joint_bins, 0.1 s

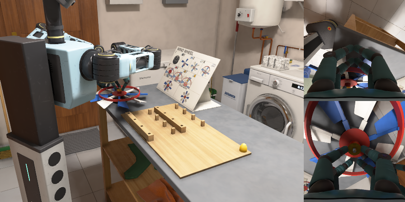R joints 87 9 -89 81 -93 90 146, 468 31 78, 0 0 -100, -28 96 0, 24, tips 18 -20 131, 19 21 132, -19 14 129, -19 -11 129. L joints 109 42 -125 94 -67 62 33, 501 184 45, -3 -17 -99, 99 -15 0, 0, tips 19 5 130, 19 -8 130, -19 -7 131, -19 7 131. Torso joints 687. Base. Camera -609 -862 553, 78 50 -37, 54 -84 0

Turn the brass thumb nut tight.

128 128 128 128 128 128 129 21 128 128 128 128 128 128 128 128 128 128 128 128 128 128 128 128 128 128 128 0 128 128 128 128 128 128 128 128 128 128 128 128 128 128 128 128
